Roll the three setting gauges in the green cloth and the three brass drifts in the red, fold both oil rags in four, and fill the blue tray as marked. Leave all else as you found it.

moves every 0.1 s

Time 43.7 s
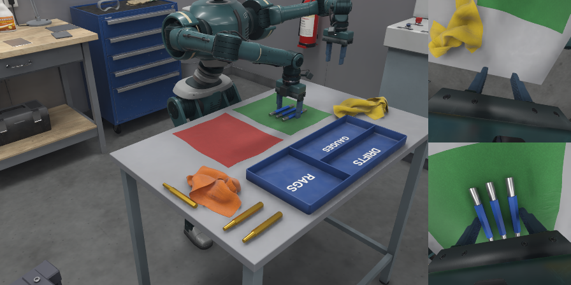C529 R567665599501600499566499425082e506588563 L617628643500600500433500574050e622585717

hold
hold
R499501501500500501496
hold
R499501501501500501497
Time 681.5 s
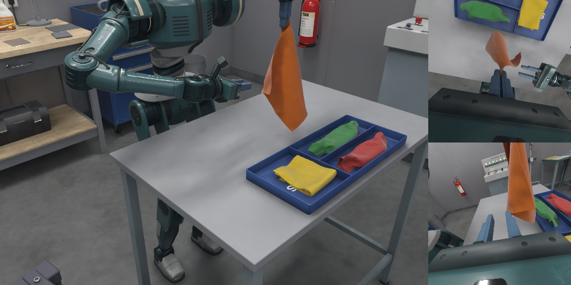C529 R520612543572520567568500427026e409584500 L549571555500600500426500432002e555510630

hold
hold
hold
hold
hold
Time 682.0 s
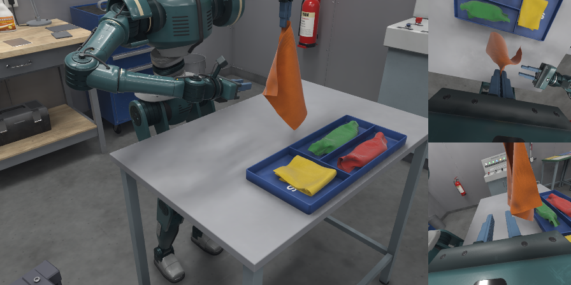C529 R520612543572520567568500427026e409584500 L549571555500600500426500432002e555510630

hold
hold
hold
hold
hold
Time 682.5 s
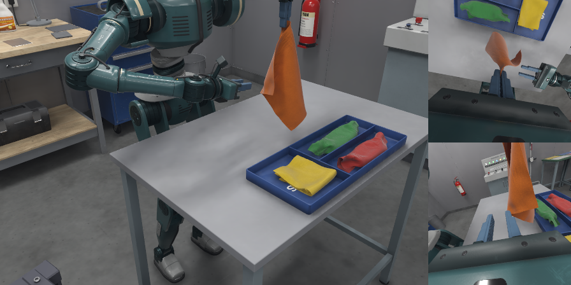C529 R520612543572520567568500427026e409584500 L549571555500600500426500432002e555510630

hold
hold
hold
hold
hold
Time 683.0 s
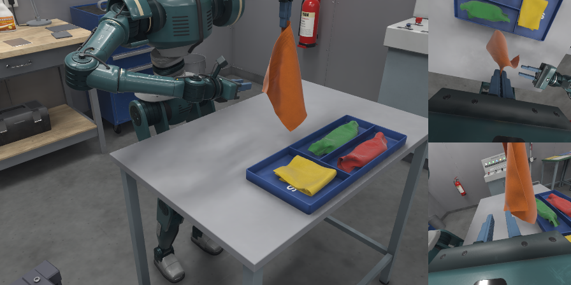C529 R520612543572520567568500427026e409584500 L549571555500600500426500432002e555510630

hold
hold
hold
hold
hold
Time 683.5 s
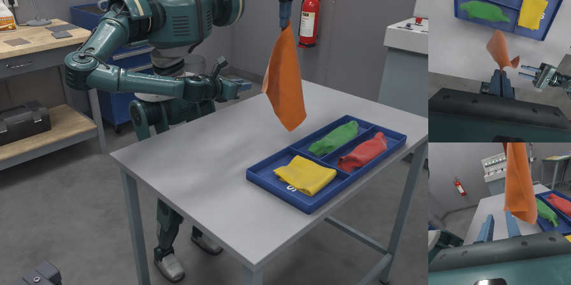C529 R520612543572520567568500427026e409584500 L549571555500600500426500432002e555510630

hold
hold
hold
hold
hold
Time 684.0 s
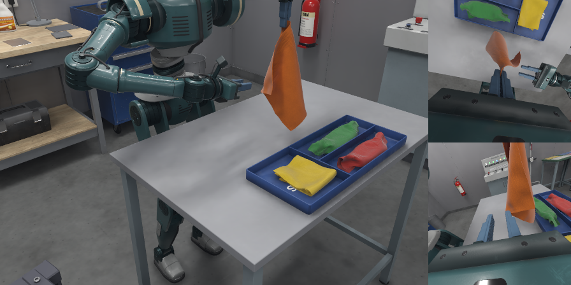C529 R520612543572520567568500427026e409584500 L549571555500600500426500432002e555510630

hold
hold
hold
hold
hold
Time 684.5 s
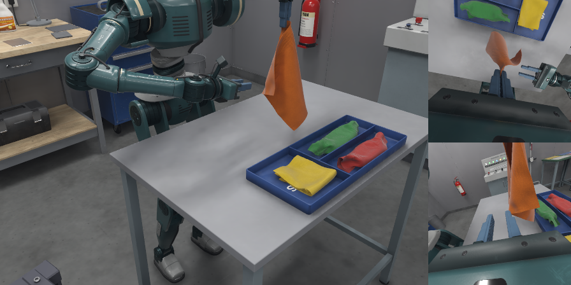C529 R520612543572520567568500427026e409584500 L549571555500600500426500432002e555510630

hold
hold
hold
hold
hold
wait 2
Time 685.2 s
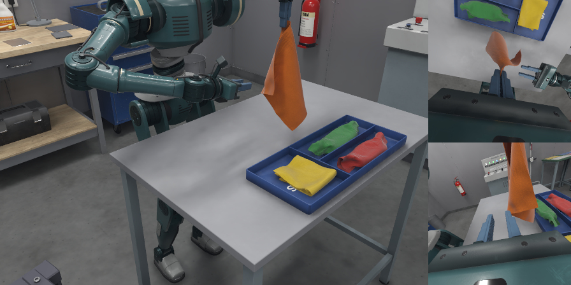C529 R520612543572520567568500427026e409584500 L549571555500600500426500432002e555510630

hold
hold
hold
hold
hold
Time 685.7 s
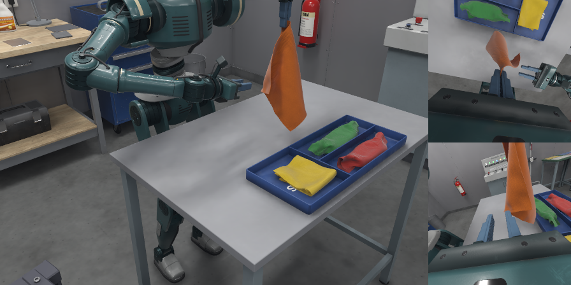C529 R520612543572520567568500427026e409584500 L549571555500600500426500432002e555510630

hold
hold
hold
hold
hold
hold
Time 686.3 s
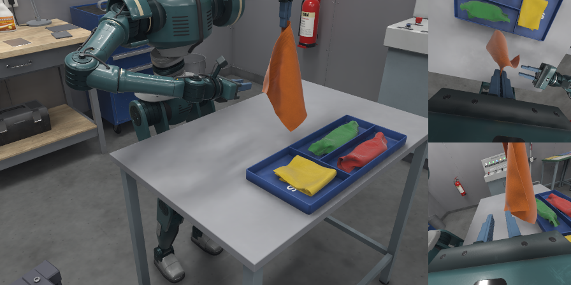C529 R520612543572520567568500427026e409584500 L549571555500600500426500432002e555510630

R501500500 L501500500500502500500
R501500500499499500500 L501500500500503500500
R502500500 L502500500500504500500
R502500500499498500500 L502500501500505500500
R502500500500498501500 L502500501500507500500
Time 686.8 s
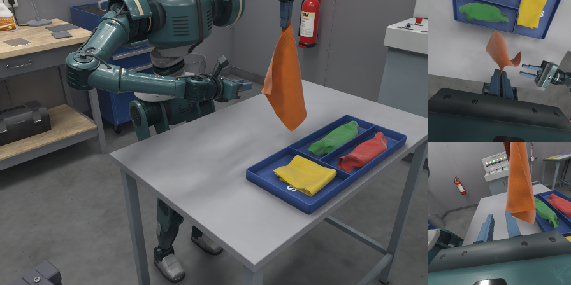C529 R521612543571520567569500428026e410584500 L550571556500600500423500437002e556510631

R502499499499498501500 L502500501500508500500
R502499499499498501500 L503500501500509500500
R503499499499498500500 L504500502500509499500
R503500500499498501500 L504500502500509499500
R503500500499497501500 L503500501500509500500
